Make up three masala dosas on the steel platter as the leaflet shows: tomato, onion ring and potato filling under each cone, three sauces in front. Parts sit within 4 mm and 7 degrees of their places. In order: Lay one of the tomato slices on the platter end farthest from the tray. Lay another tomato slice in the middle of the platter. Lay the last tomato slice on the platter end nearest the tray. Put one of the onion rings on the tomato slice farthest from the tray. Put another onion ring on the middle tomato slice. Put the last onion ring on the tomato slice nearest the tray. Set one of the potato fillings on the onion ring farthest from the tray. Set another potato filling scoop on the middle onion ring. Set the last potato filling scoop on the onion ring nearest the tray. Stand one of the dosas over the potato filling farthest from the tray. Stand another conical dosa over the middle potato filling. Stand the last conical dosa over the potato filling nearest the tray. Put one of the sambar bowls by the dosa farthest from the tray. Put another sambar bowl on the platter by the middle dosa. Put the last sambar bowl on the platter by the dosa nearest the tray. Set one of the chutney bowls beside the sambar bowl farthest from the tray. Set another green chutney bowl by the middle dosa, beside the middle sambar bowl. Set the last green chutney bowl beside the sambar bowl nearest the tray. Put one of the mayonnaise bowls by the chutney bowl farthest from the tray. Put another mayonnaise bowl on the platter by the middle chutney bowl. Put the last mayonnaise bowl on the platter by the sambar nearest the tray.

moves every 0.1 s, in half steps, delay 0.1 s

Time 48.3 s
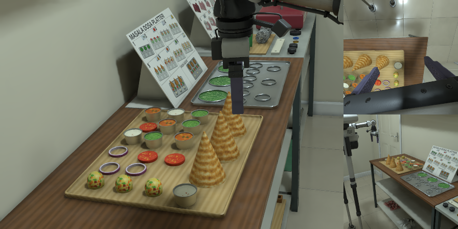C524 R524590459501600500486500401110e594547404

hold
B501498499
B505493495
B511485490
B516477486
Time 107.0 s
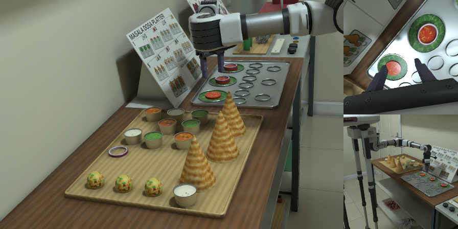C524 R523643640500600500578500563066e517580549

R448500399500474500500e503506401
R446500399500474500500
R444500400500476500500
R443502402499476498500
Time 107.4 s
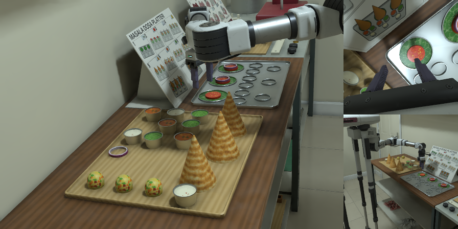C524 R512643619500600501565500576066e519580528

R439502404499476498500
R438500406498476501500
R436500407498474501500
R434500407498474501500
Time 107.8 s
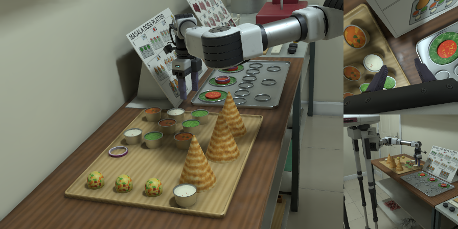C524 R499643599500600500550500586066e524579511

R430502408500476500500e527506444
R429502411500476500500
R428502413500474500500
R426500414498476501500
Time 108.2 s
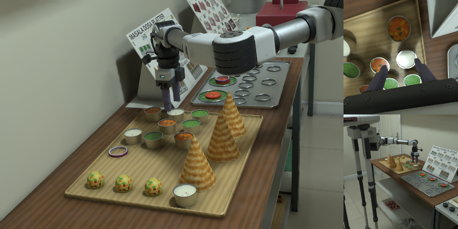C524 R484643580500600500534500594066e529580501

R424500414498476501500
R422500417500476500500
R421500419500474500500
R419500420500474500500
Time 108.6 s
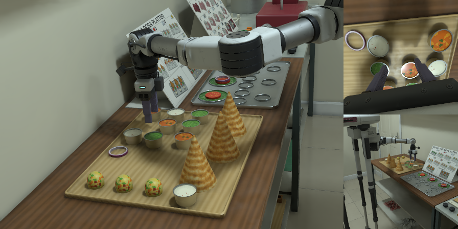C524 R468643563501600500516500599066e531579498

R420502422498476501500
R423506425498478501500
R430512434498480501500
R445514450501484502500
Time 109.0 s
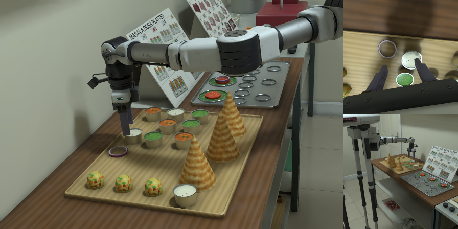C524 R452644547501600500500500600066e529579501

R463514467501488502500
R482508482
hold
hold
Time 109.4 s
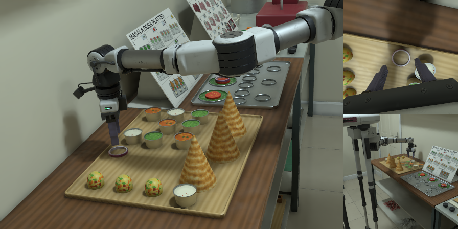C524 R447646543500600500494500600066e528580503

hold
hold
R499516502500500500497
R499534502500500500496
R501546502
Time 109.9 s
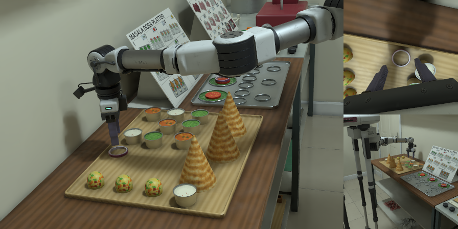C524 R446648543500600500494500600066e528582503

R500544500
R500536500498500501497
R500526500
R500514500500500500497
